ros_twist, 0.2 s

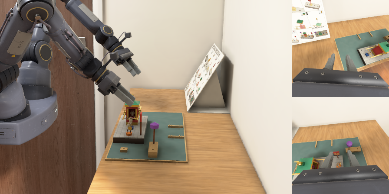R 497 -124 167, 76 -1 -65, -1 -100 0, 46. L 481 290 183, 66 -25 -71, -36 -93 0, 34. Base. Camera 627 -1510 550, -5 96 -26, 100 6 1

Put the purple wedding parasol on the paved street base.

right_twist: {linear: {x: 0.081, y: -0.174, z: -0.013}, angular: {x: 0.03, y: 0.02, z: 0.05}}
right_gripper: {position: 0.046}
left_twist: {linear: {x: 0.003, y: 0.013, z: 0.004}, angular: {x: 0.00, y: 0.00, z: 0.00}}
left_gripper: {position: 0.034}
cmd_vel: {linear: {x: 0.000, y: 0.000}, angular: {z: 0.00}}
